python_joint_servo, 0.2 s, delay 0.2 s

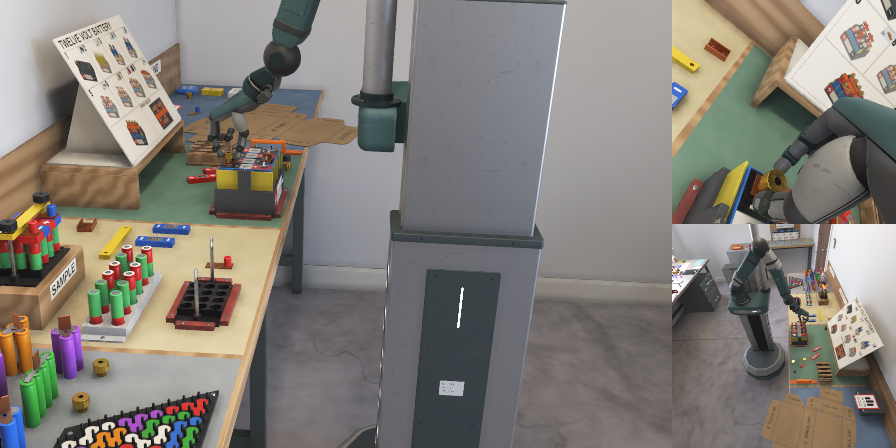R joints -78 35 127 -19 -1, 144 477 954, 1 0 -100, 19 98 0, 12, tips 17 28 124, 15 65 125, 7 44 73. Torso joints 746. Base. Camera -1415 192 1431, 93 3 -37, 5 -100 4
arm.servo_j([-1.367, 0.607, 2.215, -0.325, -0.015])
arm.gripper.move(0.012)
arm.move_thumb(0.017, 0.028, 0.124)
arm.move_index(0.015, 0.065, 0.125)
arm.move_middle(0.007, 0.044, 0.073)
torso.move(0.746)
base.move(0.000, 0.000, 0.000)

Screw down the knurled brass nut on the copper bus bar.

arm.servo_j([-1.368, 0.606, 2.215, -0.324, -0.014])
arm.gripper.move(0.005)
arm.move_thumb(0.000, 0.033, 0.124)
arm.move_index(0.031, 0.060, 0.126)
arm.move_middle(0.007, 0.044, 0.072)
